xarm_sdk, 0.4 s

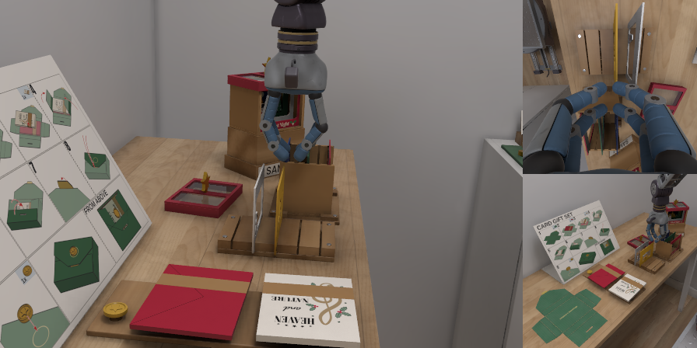R 729 -290 136, 0 0 -100, 100 0 0, 7, tips 18 -11 146, 18 12 147, -18 12 147, -18 -12 147. Camera 686 608 383, 9 -95 -31, -99 -11 4
arm.set_servo_cartesian([729.3, -289.6, 136.0, -179.7, 0.2, 90.0])
arm.set_gripper_position(47)
arm.move_thumb(18.4, -11.3, 146.2)
arm.move_index(18.4, 11.7, 147.0)
arm.move_middle(-18.4, 11.8, 147.0)
arm.move_ring(-18.4, -12.0, 147.1)

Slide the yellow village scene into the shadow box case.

arm.set_servo_cartesian([740.5, -233.1, 121.9, -179.9, 0.0, 90.0])
arm.move_thumb(18.4, -10.5, 146.3)
arm.move_index(18.4, 11.8, 147.0)
arm.move_middle(-18.4, 11.7, 147.0)
arm.move_ring(-18.4, -11.8, 147.1)
